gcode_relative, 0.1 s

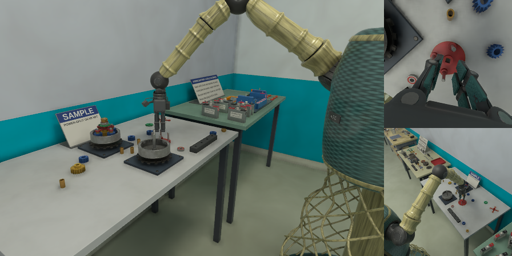R 821 -389 84, 0 -1 -100, 4 -100 1, 31. Base. Camera 715 767 483, -4 -94 -33, -100 3 3

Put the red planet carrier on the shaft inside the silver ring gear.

G91 G1 X-0.6 Y-0.2 Z-4.5 A0.1 B-0.3 C0.0 S31.0
